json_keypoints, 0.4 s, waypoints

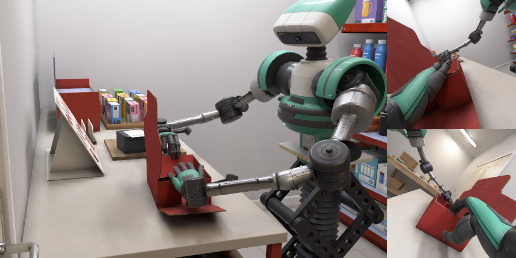R 462 -138 947, 6 70 -71, 5 71 70, 47, tips 15 15 124, 24 78 125, 6 77 125, -10 40 66, -21 39 60. L 458 88 905, -27 -58 -77, -7 81 -58, 29, tips 55 -104 74, 27 -143 97, 4 -153 102, -18 -145 97, -40 -122 86. Base. Camera 839 1270 1379, -29 -93 -22, -95 30 1
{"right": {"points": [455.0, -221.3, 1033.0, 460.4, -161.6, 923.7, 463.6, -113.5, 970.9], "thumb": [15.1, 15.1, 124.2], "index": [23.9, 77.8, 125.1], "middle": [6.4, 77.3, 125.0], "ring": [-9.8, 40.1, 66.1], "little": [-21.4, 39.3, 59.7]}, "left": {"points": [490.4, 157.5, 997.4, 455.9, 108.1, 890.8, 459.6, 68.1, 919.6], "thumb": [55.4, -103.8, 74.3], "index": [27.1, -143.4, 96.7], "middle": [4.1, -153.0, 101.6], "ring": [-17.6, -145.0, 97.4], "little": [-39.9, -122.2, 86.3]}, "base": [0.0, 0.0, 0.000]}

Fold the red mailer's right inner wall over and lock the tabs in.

{"right": {"points": [459.9, -180.2, 1052.3, 462.8, -148.4, 932.7, 466.9, -95.9, 961.9], "thumb": [15.2, 15.1, 124.2], "index": [23.0, 73.0, 125.1], "middle": [5.9, 69.0, 123.7], "ring": [-10.3, 40.1, 66.5], "little": [-21.1, 39.3, 60.2]}, "left": {"points": [495.3, 157.6, 985.0, 454.8, 108.6, 880.2, 460.4, 68.1, 908.9], "middle": [4.0, -153.0, 101.5], "ring": [-17.6, -144.6, 97.6], "little": [-41.9, -121.2, 84.3]}}
